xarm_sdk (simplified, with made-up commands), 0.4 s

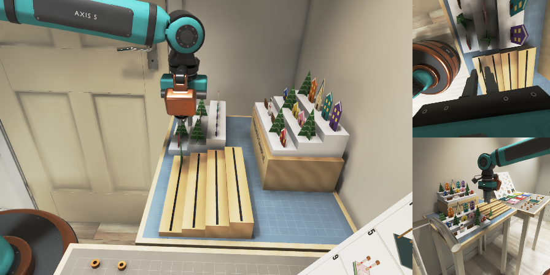R 586 345 132, 0 1 -100, 95 30 0, 16. Camera 837 -243 475, -26 81 -53, 95 32 2
arm.set_servo_cartesian([586.2, 345.2, 132.1, -179.9, -0.4, 107.6])
arm.set_gripper_position(126)

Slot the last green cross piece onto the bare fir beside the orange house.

arm.set_servo_cartesian([585.2, 316.6, 99.5, -179.9, 0.1, 107.5])
